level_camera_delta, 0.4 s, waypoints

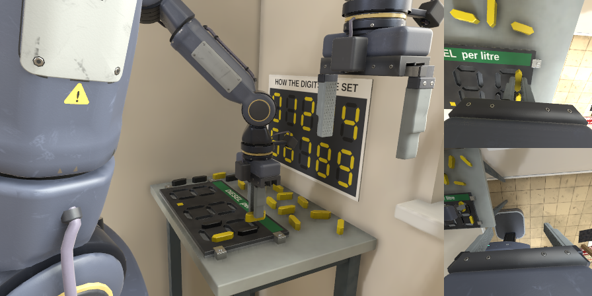R 170 82 382, 0 100 0, 44 0 -90, 110. L 76 305 644, 1 100 -1, 40 -1 -92, 13. Base. Camera 360, 0 25 97, 100 0 0

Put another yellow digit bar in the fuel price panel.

R500500500500500500500 L457512539500498500487 B500500500
